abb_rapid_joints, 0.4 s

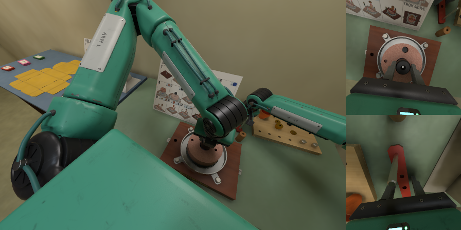R joints 88 20 -102 84 -101 66 40, 680 -32 15, 22 11 -97, -45 89 0, 44. L joints 119 20 -109 137 90 -73 124, 370 49 147, 25 4 -97, 17 -98 1, 41. Torso joints 561. Base. Camera 120 43 548, 53 36 -76, 56 -83 0
T_ROB_R: MoveAbsJ [87.6,20.3,-101.7,83.6,-100.6,65.8,40.1], vmax, fine, tool0;
T_ROB_R: g_MoveTo 44.5;
T_ROB_L: MoveAbsJ [118.7,19.7,-108.6,136.6,90.4,-72.9,124.3], vmax, fine, tool0;
T_ROB_L: g_MoveTo 40.8;
Set_torso [561.3];
Set_base [0.0,0.0,0.0];

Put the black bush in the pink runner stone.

T_ROB_R: MoveAbsJ [87.5,20.2,-101.7,83.4,-100.5,65.8,40.0], vmax, fine, tool0;
T_ROB_L: MoveAbsJ [116.1,18.4,-112.0,136.9,85.3,-71.2,126.8], vmax, fine, tool0;
T_ROB_L: g_MoveTo 31.4;
Set_base [-0.1,0.1,0.0];
